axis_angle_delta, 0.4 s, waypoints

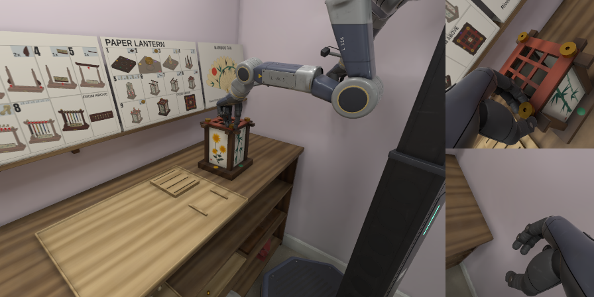R 303 -198 328, 0 0 -100, 83 -56 0, 34, tips 15 23 125, 24 71 126, 6 71 125, -10 40 67, -21 39 60. L 410 227 231, 0 0 -100, -100 4 0, 19, tips 23 -28 124, 23 -67 127, 6 -58 124, -10 -42 56, -22 -42 51. Base. Camera -255 693 498, 76 -49 -41, -53 -85 3

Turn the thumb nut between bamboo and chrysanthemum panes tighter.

right position: 0.0 0.0 0.0; gripper: 3.4; thumb: 0.0 0.0 0.0; index: 0.0 0.0 0.0; middle: 0.0 0.0 0.0; ring: 0.0 0.1 -0.1; little: 0.0 0.0 0.0
left position: 0.0 -0.3 -0.2; rotation: -0.09 0.25 0.96 2.3; gripper: 3.9; thumb: -0.5 0.7 0.0; index: 0.0 -0.7 -0.2; middle: 0.1 -1.8 0.0; ring: 0.0 0.1 0.4; little: 0.0 0.2 0.5
base: 0.0 0.0 0.0
